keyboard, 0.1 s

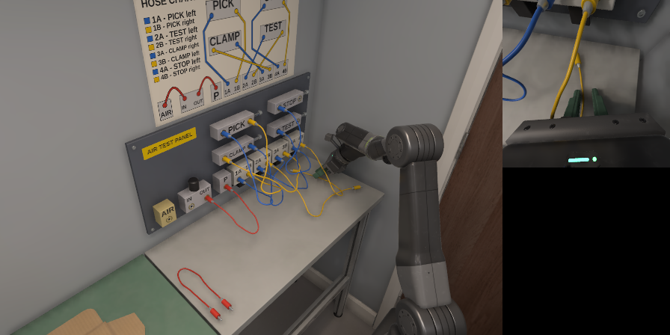R 264 788 1096, -55 79 28, 46 0 89, 21. Base. Camera 804, 0 57 82, 100 0 0

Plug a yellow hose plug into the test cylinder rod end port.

> x21
